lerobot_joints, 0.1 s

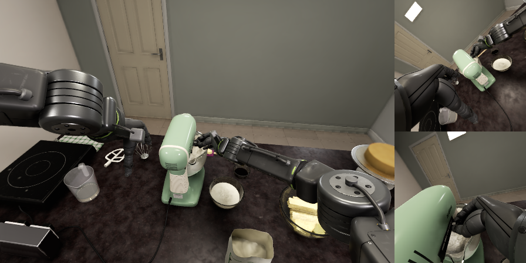R joints 79 4 -105 49 48 -7 117, 705 120 248, 12 85 -52, 99 -14 0, 3, tips 13 27 105, 18 43 105, 4 42 103, -10 40 102, -23 42 92. L joints -18 130 32 136 85 -54 76, 431 205 420, 0 0 -100, -100 0 0, 81, tips 13 10 103, 18 -89 104, 3 -90 105, -11 -90 102, -24 -88 86. Torso joints 864. Camera 142 19 719, 79 15 -59, 18 -98 0
{"right_j1.pos": 79.0, "right_j2.pos": 3.6, "right_j3.pos": -105.5, "right_j4.pos": 48.5, "right_j5.pos": 48.0, "right_j6.pos": -7.1, "right_j7.pos": 116.5, "right_grip.pos": 3, "right_thumb_x.pos": 12.6, "right_thumb_y.pos": 27.3, "right_thumb_z.pos": 104.9, "right_index_x.pos": 17.6, "right_index_y.pos": 43.5, "right_index_z.pos": 104.6, "right_middle_x.pos": 3.7, "right_middle_y.pos": 41.8, "right_middle_z.pos": 102.7, "right_ring_x.pos": -10.3, "right_ring_y.pos": 40.3, "right_ring_z.pos": 102.5, "right_little_x.pos": -22.9, "right_little_y.pos": 42.1, "right_little_z.pos": 91.9, "left_j1.pos": -17.6, "left_j2.pos": 130.1, "left_j3.pos": 31.9, "left_j4.pos": 135.6, "left_j5.pos": 85.2, "left_j6.pos": -54.1, "left_j7.pos": 75.8, "left_grip.pos": 100, "left_thumb_x.pos": 12.6, "left_thumb_y.pos": 10.3, "left_thumb_z.pos": 103.3, "left_index_x.pos": 17.8, "left_index_y.pos": -89.0, "left_index_z.pos": 104.3, "left_middle_x.pos": 3.3, "left_middle_y.pos": -89.5, "left_middle_z.pos": 105.3, "left_ring_x.pos": -10.6, "left_ring_y.pos": -90.1, "left_ring_z.pos": 102.1, "left_little_x.pos": -23.7, "left_little_y.pos": -87.9, "left_little_z.pos": 85.7, "t1.pos": 864.0}

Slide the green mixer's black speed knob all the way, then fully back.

{"right_j1.pos": 79.2, "right_j2.pos": 6.1, "right_j3.pos": -103.8, "right_j4.pos": 52.1, "right_j5.pos": 46.6, "right_j6.pos": -8.4, "right_j7.pos": 116.5, "right_grip.pos": 2, "right_thumb_x.pos": 12.7, "right_thumb_y.pos": 29.2, "right_thumb_z.pos": 104.1, "right_index_x.pos": 17.7, "right_index_y.pos": 43.5, "right_index_z.pos": 103.6, "right_middle_x.pos": 3.7, "right_middle_y.pos": 41.9, "right_middle_z.pos": 102.6, "right_ring_x.pos": -10.3, "right_ring_y.pos": 42.3, "right_ring_z.pos": 102.4, "right_little_x.pos": -22.9, "right_little_y.pos": 43.4, "right_little_z.pos": 92.0, "left_j1.pos": -17.2, "left_j2.pos": 129.8, "left_j3.pos": 31.8, "left_j4.pos": 136.0, "left_j5.pos": 85.2, "left_j6.pos": -54.3, "left_j7.pos": 75.9, "left_grip.pos": 100, "left_thumb_x.pos": 12.6, "left_thumb_y.pos": 10.3, "left_thumb_z.pos": 103.3, "left_index_x.pos": 17.7, "left_index_y.pos": -89.0, "left_index_z.pos": 104.3, "left_middle_x.pos": 3.3, "left_middle_y.pos": -89.5, "left_middle_z.pos": 105.3, "left_ring_x.pos": -10.6, "left_ring_y.pos": -90.1, "left_ring_z.pos": 102.1, "left_little_x.pos": -23.7, "left_little_y.pos": -87.9, "left_little_z.pos": 85.7, "t1.pos": 863.9}
